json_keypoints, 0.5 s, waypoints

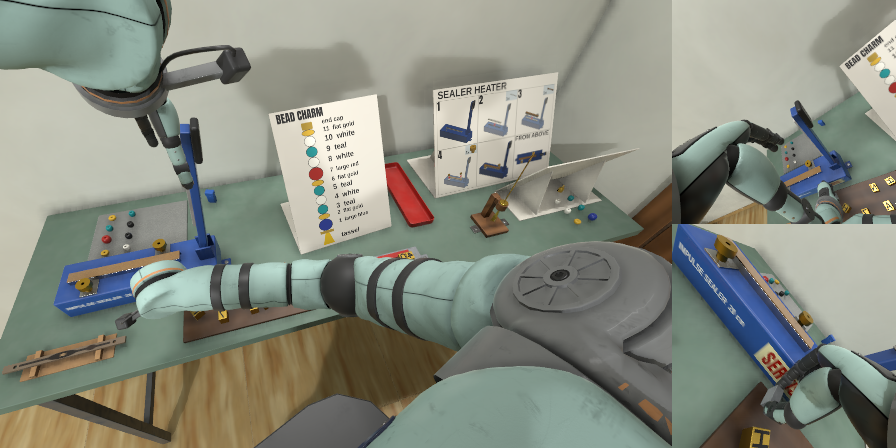R 521 7 47, 1 0 -100, 98 -22 1, 8, tips 13 24 104, 13 53 105, 6 37 56. L 435 -73 426, 0 0 -100, -100 0 0, 81, tips 13 10 103, 18 -89 104, 3 -90 105. Base. Camera 80 -47 661, 52 -40 -76, -59 -81 3
{"right": {"points": [520.2, 7.6, 167.0, 507.1, 10.1, 46.9, 534.4, 4.0, 47.0], "thumb": [12.7, 24.3, 104.3], "index": [13.5, 53.1, 105.4], "middle": [5.5, 36.7, 55.6]}, "left": {"points": [434.7, -73.4, 546.1, 384.4, -73.5, 426.0, 485.0, -73.4, 426.1], "thumb": [12.7, 10.3, 103.3], "index": [17.8, -89.0, 104.3], "middle": [3.4, -89.5, 105.2]}, "base": [0.0, 0.0, 0.000]}

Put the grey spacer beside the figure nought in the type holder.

{"right": {"points": [512.1, 9.2, 183.6, 502.6, 10.8, 63.6, 522.2, 6.5, 63.7], "thumb": [13.6, 33.9, 101.7], "index": [14.8, 43.1, 102.6], "middle": [5.5, 37.8, 52.4]}, "left": {"points": [434.4, -73.4, 546.2, 384.3, -73.5, 426.2, 484.9, -73.4, 426.3]}}
